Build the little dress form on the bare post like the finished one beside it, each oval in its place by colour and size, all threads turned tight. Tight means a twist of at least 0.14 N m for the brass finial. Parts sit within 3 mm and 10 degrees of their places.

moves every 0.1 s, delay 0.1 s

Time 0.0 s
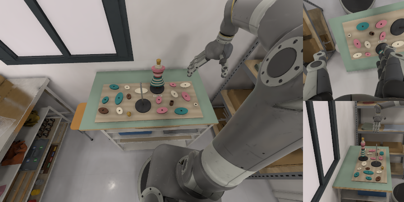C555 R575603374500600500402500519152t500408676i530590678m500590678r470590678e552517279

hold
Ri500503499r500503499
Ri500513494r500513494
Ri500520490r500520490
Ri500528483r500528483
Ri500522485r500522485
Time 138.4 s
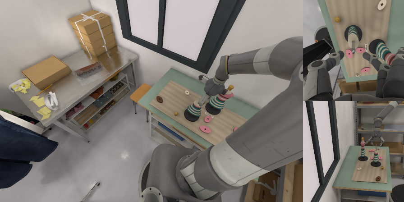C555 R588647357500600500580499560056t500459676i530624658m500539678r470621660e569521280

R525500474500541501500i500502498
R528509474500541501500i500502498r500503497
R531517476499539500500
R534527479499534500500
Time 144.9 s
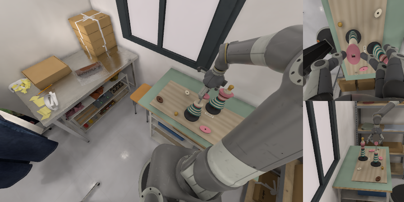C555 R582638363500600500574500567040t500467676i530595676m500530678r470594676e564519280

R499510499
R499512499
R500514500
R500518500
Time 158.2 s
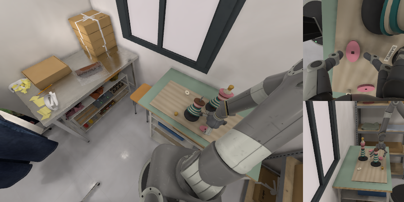C555 R601698332500600500546500589061t500457676i530625657m500541678r470625656e591536296

R500514500t500512500m500488500
R500508500t500503500i500499501m500496500r500498501
Rt500503500i500500499m500497500r500500501
R500504500t500505500i500500499m500495500
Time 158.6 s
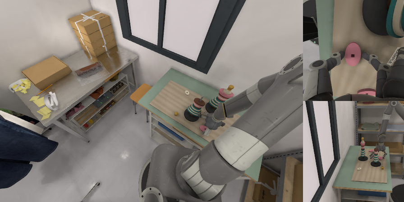C555 R601703332500600501545500589052t500461676i530624657m500537678r470624657e593540301

Ri500501499
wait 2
Rt500506500m500494500
hold
Rt500503499i500499501m500496499
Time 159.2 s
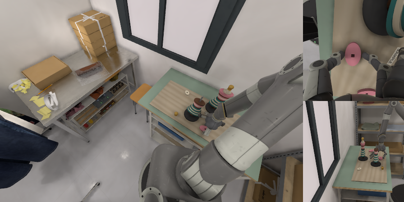C555 R601703332500600500545500589052t500461677i530625656m500537679r470625657e593540301

Rt500507498i500495504m500491498r500496504
Rt500510498i500493506m500486497r500493506
Ri500493506m500487497r500493506
Ri500492506r500492506
Ri500492506r500492506
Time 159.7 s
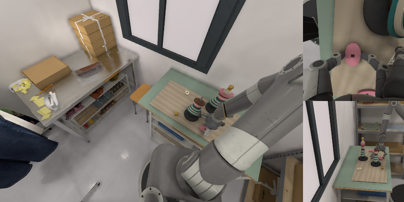C555 R601703332500600500546500589045t500463676i530618662m500531677r470618662e593540302

Rt500509498i500492506r500492506
R501497501i500492505r500492505
R501489502501501499500i500492505r500492505
R500474503501502499500t500509498i500492505r500492505
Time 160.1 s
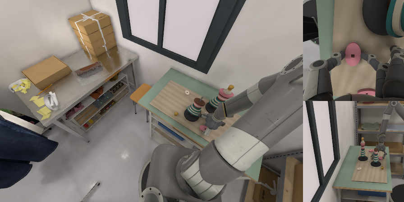C555 R601702332500600500546500589045t500463675i530608669m500531677r470608669e593540301

R500459505501502500500i500492505r500492505
R500446507500504500500i500492504r500493504e482472460
R500439510500506500500
R499436512500508501500
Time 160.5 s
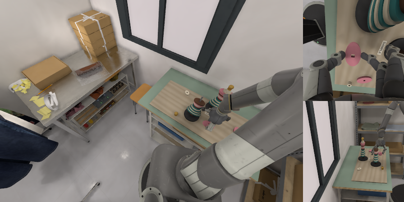C555 R601682335501600501550499586045t500464675i530598675m500532677r470600675e586530289

R497435513499509501500i500497501m500490498r500498500
R496436515499510501500
R495436518500511501500r500498501
R494438523500512501500r500498501
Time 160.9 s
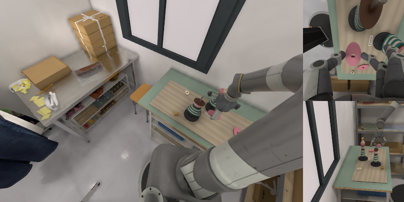C555 R600654341501600501562499578045t500464675i530595676m500532678r470597675e569520275

R491443530499512501500
R484456540499511501500
R477472545499507501500
R470490536499496501500
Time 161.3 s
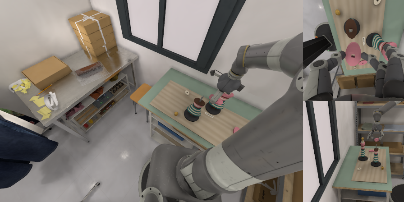C555 R595632355500600500575499567045t500464675i530595676m500532678r470595676e560517273

R468504522500487500500
R475509509501488500500
R485509502501492501500
R494506500500496501500
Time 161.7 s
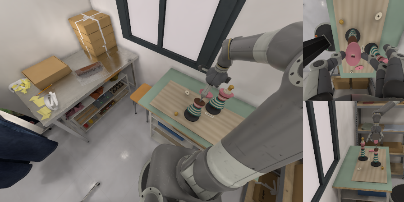C555 R583633364500600500564500576045t500464675i530595676m500532678r470595676e562518278

hold
hold
hold
R500503500501499500500
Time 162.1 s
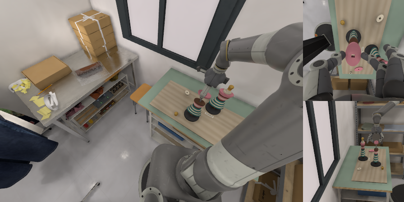C555 R582634364500600500563500578045t500464675i530595676m500532678r470595676e563519279

R499506500500498500500
R499508500e507502502
R500509501
R501509500
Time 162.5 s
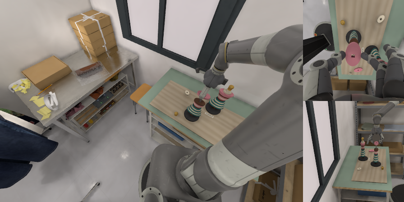C555 R582637364500600500561500579045t500464675i530595676m500532678r470595676e564519279

R500509500
R500510500
R500512500
R500515499
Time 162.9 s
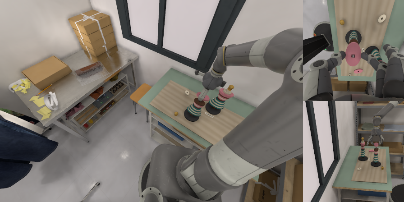C555 R582641364500600500561500579045t500464675i530595676m500532678r470595676e566520281

R500517500
R500518500
R500517500
R500513500
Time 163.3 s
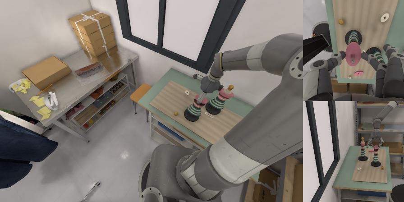C555 R582649364500600499561501579045t500464675i530595676m500532678r470595676e569522284

R500508500
R500505500
R500504500t500506499m500492498
R500503500t500502500m500497500
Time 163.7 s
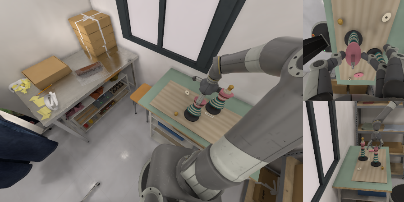C555 R582653364500600500561501579045t500464675i530595676m500532678r470595676e571523286

Rt500499500m500501500
Rt500498500m500502500
Rt500497500m500503500
Rt500496500m500504500
Rt500495500i500514493m500505500r500514492
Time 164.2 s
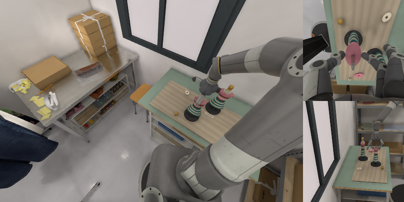C555 R582653364500600500561500579049t500462676i530595676m500535678r470595676e571523287

Rt500497500i500520489r500519489
Ri500522486r500520488
R500498500i500516489r500517488
R500493499i500511491r500511491
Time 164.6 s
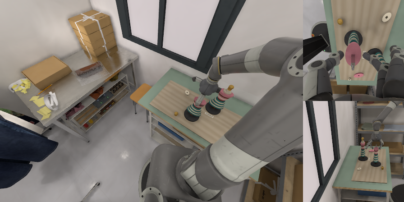C555 R582653364500600500561500579057t500459676i530613667m500539678r470612667e571523287

R502485497500504500500t500496500m500504500r500507494
R507476491500511500500i500503497r500504497
R513476483500520500500i500502498m500504500
R521488474500530500500r500501499
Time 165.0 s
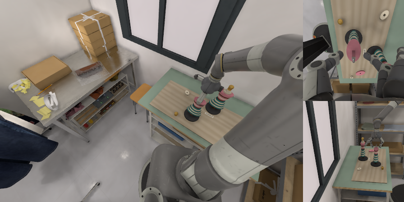C555 R583647362500600500567500574062t500456676i530623658m500542678r470624658e567521282

R528502469500535500500
R534514467500536500500
R538521468499533500500
R543526471499528500500e521505501
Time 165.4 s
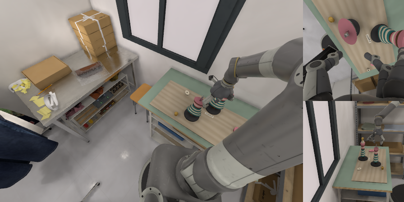C555 R595646349500600501595500532065t500455676i530624657m500543678r470624657e563518276

R547528474500521500500e528508503
R550528477500513500500e532511505
R552528481500507499500e536514507
R554528485e538518507
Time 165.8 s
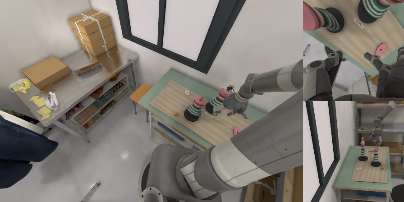C555 R615658337499600500600501498065t500455676i530624657m500544678r470625657e575522278

R554529486500501499500e539520506
R553530484500505499500e538522505
R551531484500509499500
R547535487500513499500
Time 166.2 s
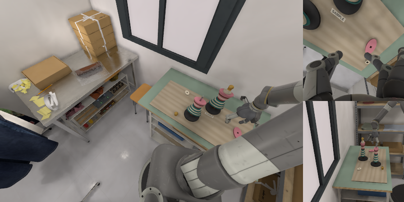C555 R639672330499600500600501492065t500455676i530624657m500544678r470625657e593531280

R541537490500514499500
R532535494500511499500
R522530496501507498500
R511522499
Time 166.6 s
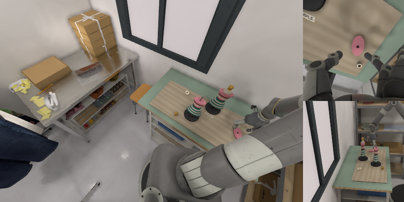C555 R657687325498600499596501473065t500455676i530624657m500544678r470625657e608544284

R504513501500500499500
R501505502500500499500
hold
hold
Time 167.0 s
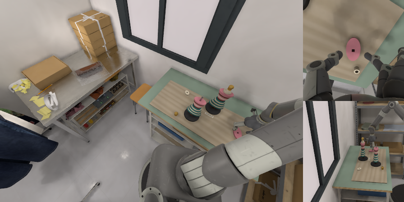C555 R661694325500600500595500470065t500455676i530624657m500544678r470625657e612549286

hold
R500507500
R500514500
R500519500
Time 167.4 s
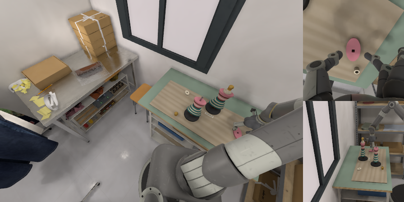C555 R661695325500600500595500470065t500455676i530624657m500544678r470625657e612549286

R500518500500500499500t500504500m500496500
R500514500t500512500m500488500
R499508500
R499504500t500503500i500499501m500496500r500499501e503503498
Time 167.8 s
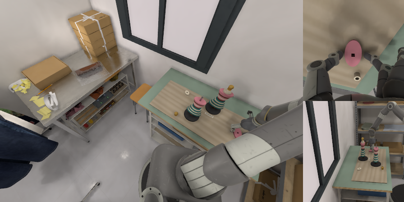C555 R661703325501600500595500470055t500460676i530624657m500538678r470625657e615554289

Rt500506499i500496504m500493498r500496504
Rt500508498i500493506m500489497r500493506
Ri500492506r500493506
Rt500509499i500492506m500490498r500492506
